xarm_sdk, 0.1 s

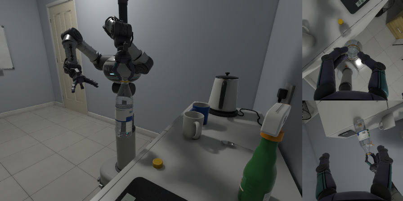R 352 93 182, 26 87 -42, -92 36 18, 83, tips 0 -50 96, 8 49 97, -8 49 97. L 358 327 243, 29 30 -91, 72 -70 0, 16, tips 0 14 94, 8 -13 96, -8 -13 96. Camera 720 645 307, -83 -49 -29, -51 86 2
right.set_servo_cartesian([352.1, 93.0, 181.8, 157.0, 63.1, -131.9])
right.set_gripper_position(850)
right.move_thumb(0.0, -49.9, 96.1)
right.move_index(7.6, 49.0, 96.9)
right.move_middle(-7.6, 49.0, 96.9)
left.set_servo_cartesian([357.9, 326.8, 242.8, 180.0, -24.6, 45.8])
left.set_gripper_position(165)
left.move_thumb(0.0, 14.4, 94.2)
left.move_index(7.6, -13.4, 96.3)
left.move_middle(-7.6, -12.8, 96.2)

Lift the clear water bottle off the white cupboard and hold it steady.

right.set_servo_cartesian([360.2, 97.7, 176.0, 159.9, 69.3, -124.0])
left.set_servo_cartesian([363.5, 276.3, 245.2, 179.9, -24.8, 43.7])
left.set_gripper_position(12)
left.move_thumb(0.0, -16.6, 71.2)
left.move_index(7.6, 15.8, 78.2)
left.move_middle(-7.6, 16.3, 77.2)
